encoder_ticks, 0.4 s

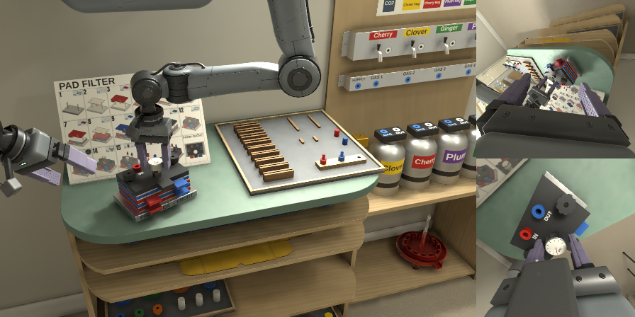R joints -4 19 -79 109 -19 -89 112, 68 26 128, 0 0 -100, -23 -97 0, 51. L joints -51 63 -90 117 57 11 30, -139 175 244, 41 -54 -73, 35 84 -43, 94. Torso joints 738. Base. Camera -954 -77 735, 85 -9 -51, -12 -99 -1
2007,2269,1155,3292,1829,1031,3317,51,1471,2765,1028,3382,2698,2177,2390,94,738,0,0,2048

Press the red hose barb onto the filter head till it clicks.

1996,2270,1166,3314,1828,1010,3307,52,1471,2765,1028,3382,2698,2177,2390,94,738,0,0,2048
